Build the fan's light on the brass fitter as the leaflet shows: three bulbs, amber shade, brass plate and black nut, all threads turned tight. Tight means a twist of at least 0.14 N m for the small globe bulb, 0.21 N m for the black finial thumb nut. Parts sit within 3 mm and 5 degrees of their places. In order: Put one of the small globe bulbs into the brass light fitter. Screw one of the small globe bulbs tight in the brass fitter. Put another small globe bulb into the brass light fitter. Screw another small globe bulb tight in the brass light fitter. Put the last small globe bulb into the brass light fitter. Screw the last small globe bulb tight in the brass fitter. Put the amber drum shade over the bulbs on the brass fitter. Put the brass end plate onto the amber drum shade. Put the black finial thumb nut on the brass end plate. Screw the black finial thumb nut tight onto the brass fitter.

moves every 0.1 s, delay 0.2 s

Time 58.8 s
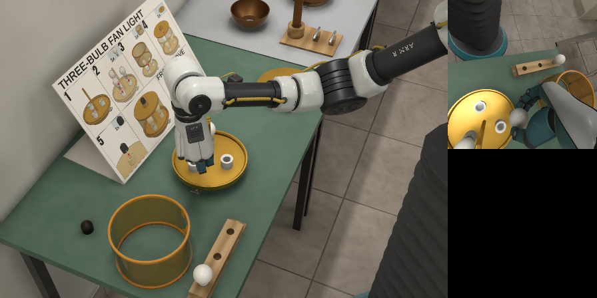C549 R483743465481588544539548422033t515522624i524569625m507571625r490542556l478542551e557697466

R500506517501452499500
R501508510501462499500
R502509504501476500500
R502507501500488500500
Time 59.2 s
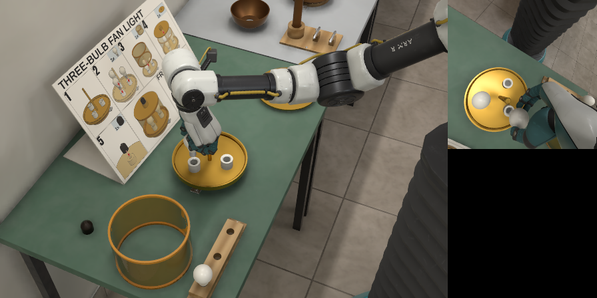C549 R481746474459588522582547467033t515522624i524569625m507571625r490542556l478542551e557697468

R501503500500496500500
hold
R501498499
hold
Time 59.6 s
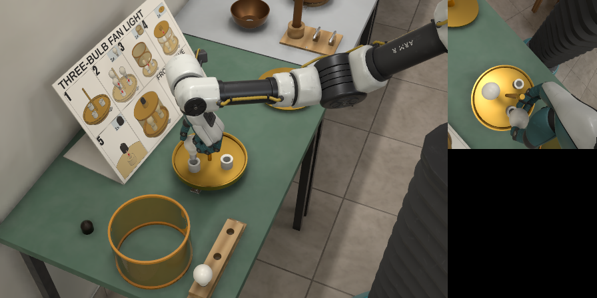C549 R481749474456588515586547480033t515522624i524569625m507571625r490542556l478542551e558697468

R502498499t503522494i498489497m499488496r500501500
R502499499500500501500t503523494
R502501499
R502503500
R501505499
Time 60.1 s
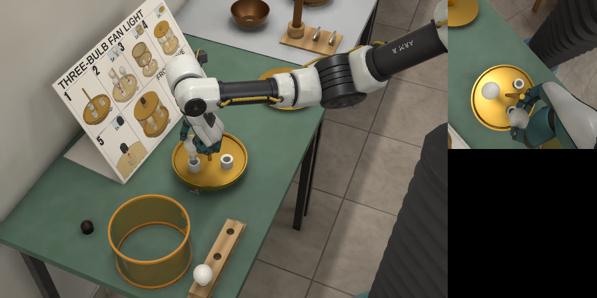C549 R481749474455588515586547480032t516522624i524569625m506570625r490543556l478542551e558698468

R501506499
R501507499
R502507500
R501505499500506500500
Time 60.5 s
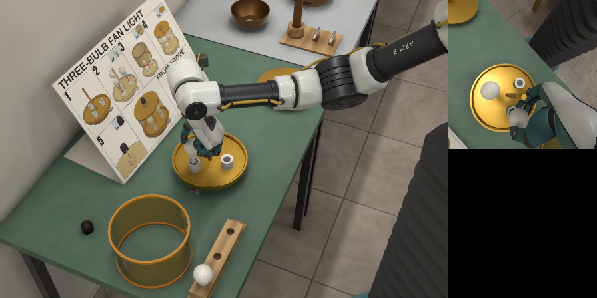C549 R481752474455588515586547480032t516522624i524569625m506570625r490543556l478542551e559698467

R500501498500517500500
R499499496500532501500
R497500495500547501500
R496499495500557501500
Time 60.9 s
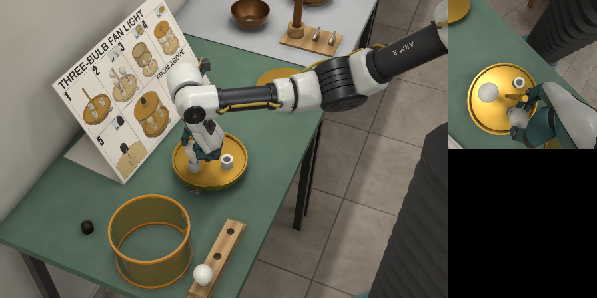C549 R481754474458588522582547466032t516522625i524569625m506570625r490543556l478542551e557697466

R495499496500560501500t501523493
R495499498500560501500
R494499499500560501500
R494499500500560501500
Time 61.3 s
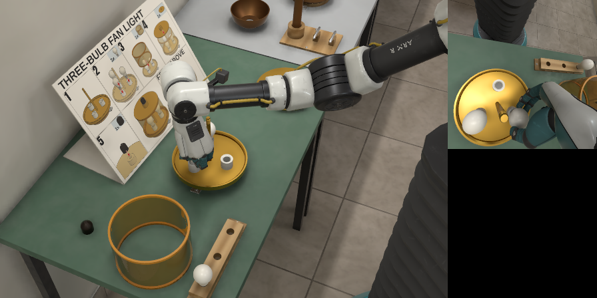C549 R480754473488588546531548418032t516522624i524569625m506570625r490543556l478542551e553694465

R495499502500560501500
R495499503500560501500t500524494
R496499504500558501500
R498498505500556501500
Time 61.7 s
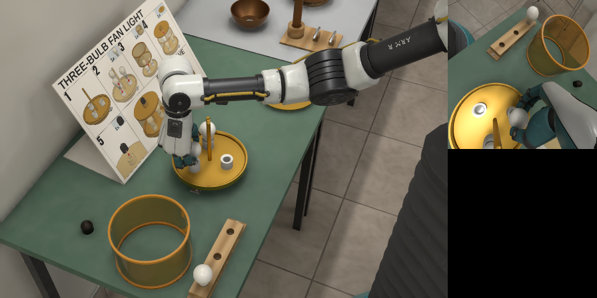C549 R479754473531588535448547429032t516521624i524569625m506569625r490543556l478542551e553693467

R499498505501555500500
R500499506501555500500
R501499506500555500500
R502498505500552500500
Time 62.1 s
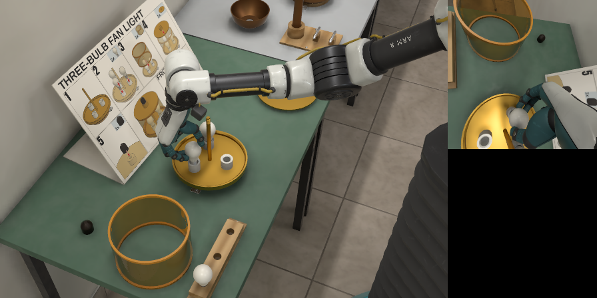C549 R479754474547588507414547480032t516521624i524568625m506569625r490543556l478542551e557695472

R502498503500533500500
hold
R501498500501502500500
hold
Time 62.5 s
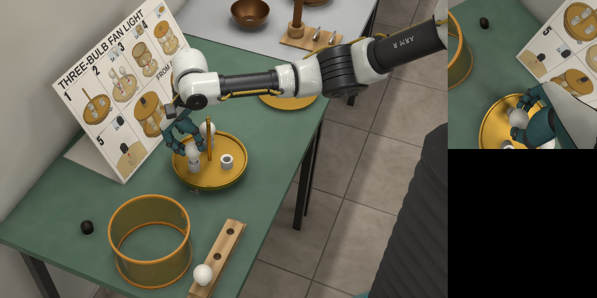C549 R479754475542588479417547531032t516521624i524568625m506569625r490543556l478542551e560696474

R501498500500500500500
hold
hold
Rt500519495i499493498m500492497
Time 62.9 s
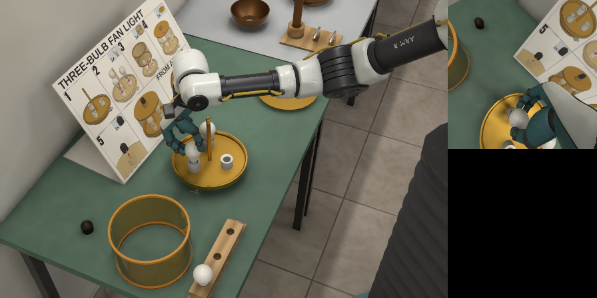C549 R479754475542588479417547532032t515521624i524568625m506569625r490543556l478542551e560696474

R501498500500499500500t500506499i500497499m500497499
Rt500499500i500501500m500501500
R501498499500496500500t500497500i500503500m500503500
R501498497500478500500t500496500i500505500m500505500
R501498495500458500500
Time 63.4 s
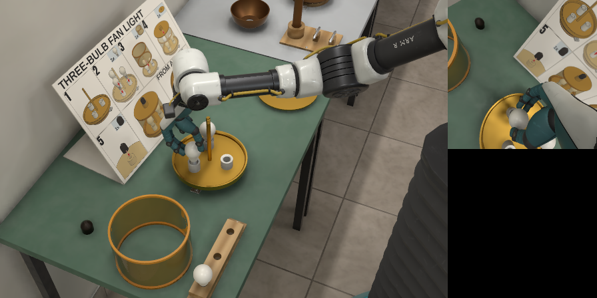C549 R479754475542588480417547531036t516519625i524570625m506570625r490543556l478542551e560696474

R501498493500448500500i500503500r500500501l500500501
R502498493500446500500t499500500i500502500r500499502
R503498494500445500500t499501500m500501500r500498506l501498505
R504498495500444500500r500499504l500499503
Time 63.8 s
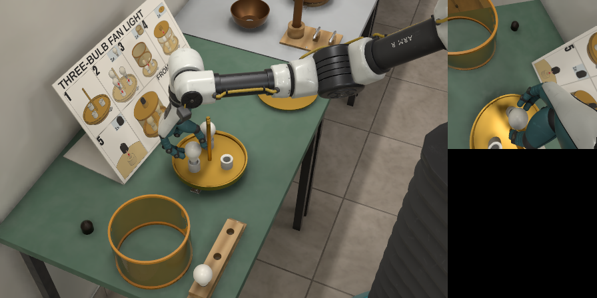C549 R479754474547588507414547478043t516516625i524574625m506575625r490543557l478542552e556694471

R505498495500443500500t500501500l501497504
R506498496500443500500t500501500r500500502l501498503
R507497497500443500500l501499503
R507498498500443500500r500500502
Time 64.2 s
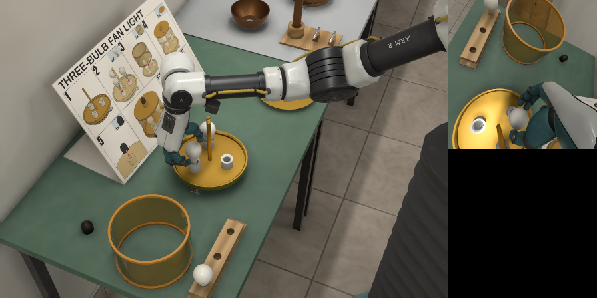C549 R479754473527588539458547423043t515517625i524575625m506576625r490541561l479539556e552693466

R507498500501443500500r500500502
R507498501501444500500r500500502l500501501
R507498502500443499500
R506498503500442499500r500499501l500500501
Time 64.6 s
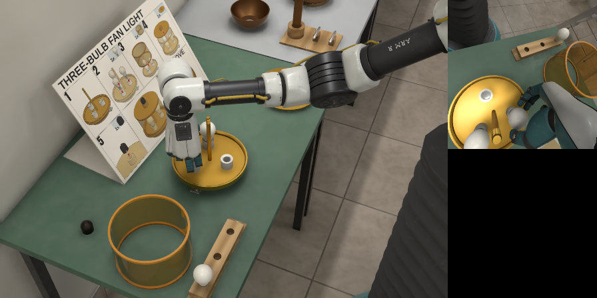C549 R480754473489588547528548417043t515517625i524575625m506576625r490541564l479539559e554695464

R505498504501443500500r500499501
R505499504501445500500
R503498502500462499500
R501498501500484499500
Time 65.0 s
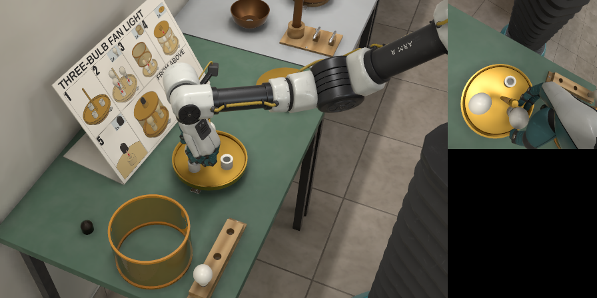C549 R481754474456588519584548474043t515517625i524575625m506576625r490540566l479539560e558698466

hold
R501498499
hold
Rt500504499i500497500m500497500
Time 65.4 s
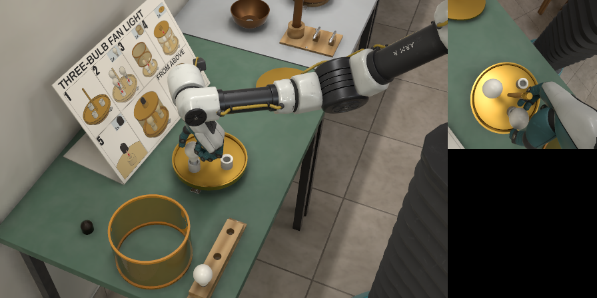C549 R481754474455588513587547486043t515517625i524575625m506576625r490540566l479539560e558699466

Rt500506499i500496500m500496500
Rt500505500i500496500m500496500
Rt500499500i500496500m500496500
Ri500501500m500496500
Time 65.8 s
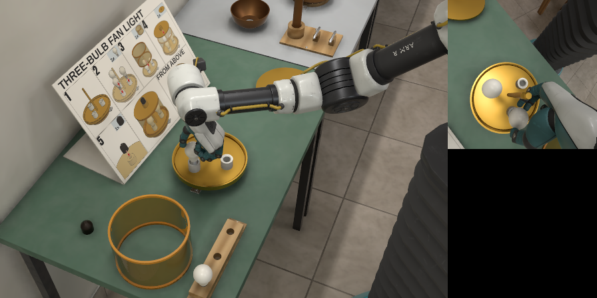C549 R481754474455588513587547486037t515521624i524572625m506573625r490540566l479539560e558699466

Rt500503500i499499500m500499500
R500498500500501501500t501513498i499495499m500496498r500500498l500501498
R500498498500518501500t501517497i499492499m500494498r500500497l501500497
R499499496500541500500m500493498l501500497
R498499495500554500500t502516497i499491499m500491498r500500497l501501497
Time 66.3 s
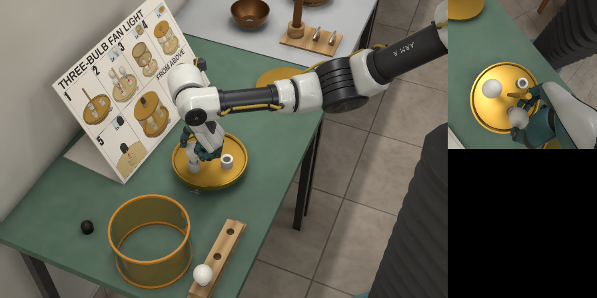C549 R481754474456588518585548477034t514522624i524571625m506571625r490540564l479539558e558698466

R497498495500557500500i499491498r500500497l501500497
R496498496499557501500t503518496m500491497r500500497l500500498
R496499498500556501500r500500497l500500498
R496498499500557501500t503519495i499491498m499491497l500500498
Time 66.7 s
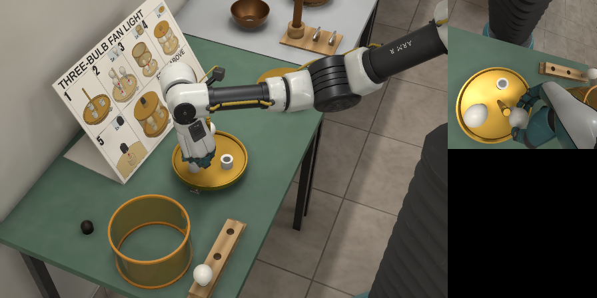C549 R480754473482588544543547423033t514522624i524570625m507570625r491540560l479539555e553695464

R496498500500557501500r500501498l500501498
R496498501500557501500t503522495i499490498m499490497r499501498
R497498502500557501500t503522494i498489497l500501499
R497498503500557501500r499501499l500501499
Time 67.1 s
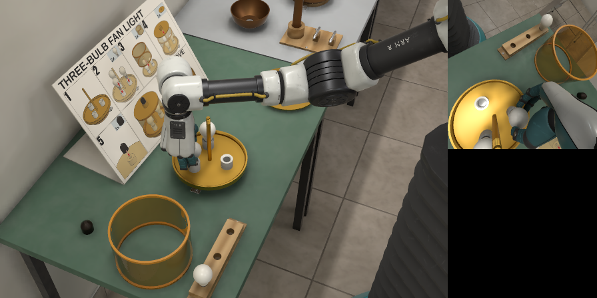C549 R479754473520588543472547417033t515522624i524571625m506570625r490541558l479540552e552693466

R498498504500557501500t503522494m500489497
R499498504500556501500r500502499l500501499
R500498504500556501500
R501498504500554500500
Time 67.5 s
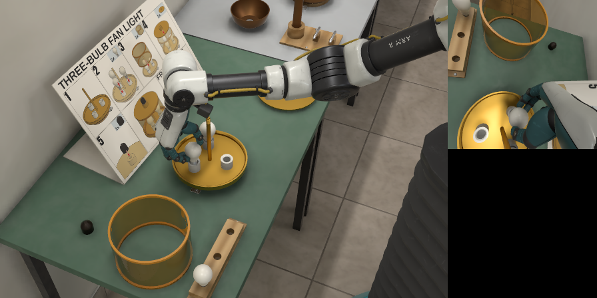C549 R479754474545588514419547465033t515522624i523571625m506570625r490542557l478541551e555694470

R502498504500554500500
R502498503500540500500
R502498501500519501500
R501498499500505500500
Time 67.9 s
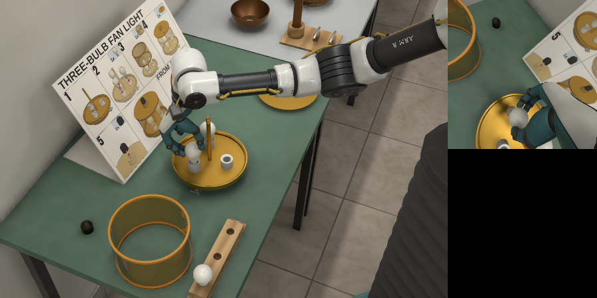C549 R479754475543588481416547527033t515522624i523571625m506570625r490543556l478542551e560696474

hold
hold
R501498499t502521494m500490496
Rt501510498i500495499m500495498
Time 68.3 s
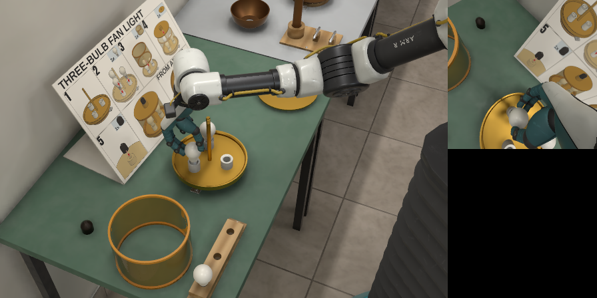C549 R479754475542588479417547530034t515522624i524571625m506570625r490543556l478542551e560696474

Rt500499500i500501500m500501500
Rt500498500i500502500m500502500
R501498499500496500500t500496500i500504500m500504500
R501498497500478500500i500504500m500504500
R500498495500459500500i500502500
R500498494500449500500m500502500r500498504l500499501
R502498494500445500500r500499504l501498505
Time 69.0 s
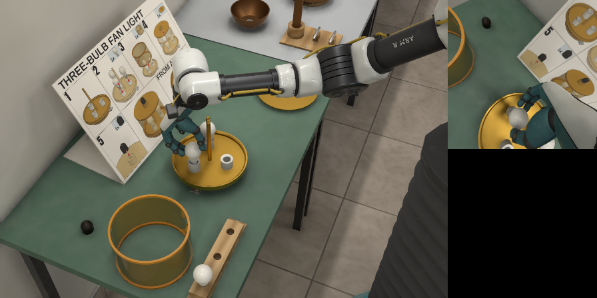C549 R479754474546588488413547512042t515518624i524575625m506575625r490543556l478542551e558695473

R503498495501444500500r500500505l500498504
R504498495501444500500r500499505l500500504
R505498495500443500500r500499505l500499504
R506498496500443500500r500498503l501499504
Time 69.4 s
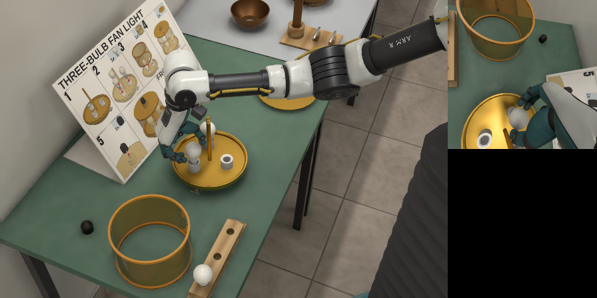C549 R479754474540588525430547447043t515517624i524575625m506576625r490542561l478540555e553693468

R507498498500443500500r500500502
R507498498500443500500r500500501
R507498500500443500500
R507498501500444500500
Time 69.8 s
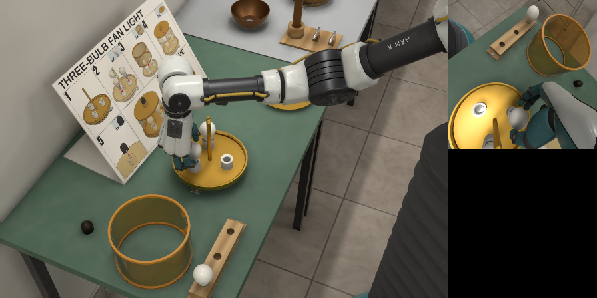C549 R480754473508588547493547412043t515517624i524575625m506576625r490540565l479539559e553694465

R507498502500443499500
R506498502500443499500
R505498503501443500500
R504498504501445500500
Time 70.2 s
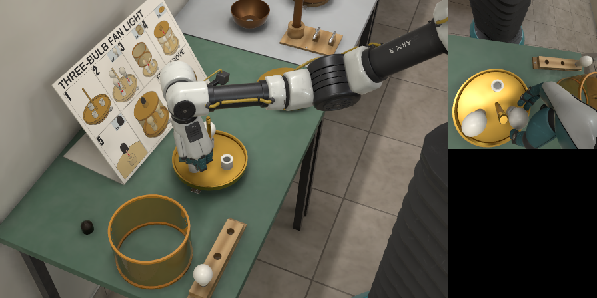C549 R481754473471588538561547436043t515517624i524575625m506576625r490540566l479539559e555696465

R503498503500462500500
R502498501500484500500
hold
hold
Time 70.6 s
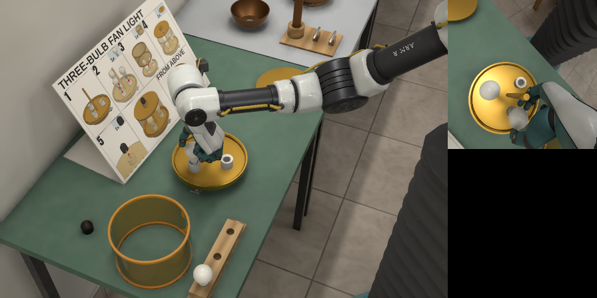C549 R481754474454588513587548485043t515517624i524575625m506576625r490540566l479539559e559699466

Rt500505500i500495500m500495500
R501498500500500500500
R501498500t500505500i500495500m500495500
Rt500499500i501500500m501495500
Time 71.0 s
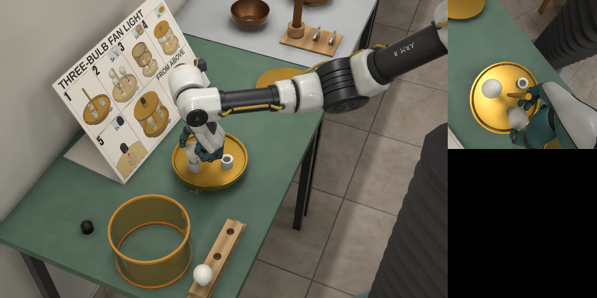C549 R481754474454588513587548486038t515520624i524573625m506573625r490540566l479539559e559699466

Rt501504499i500498499m500498499
R501498499500504500500t501513498i499494499m500495498r500500498l500501498
R500498498500523500500t501517496i499492498m500493497r500500497l501500497
R499498496500544500500r500500497l501500497
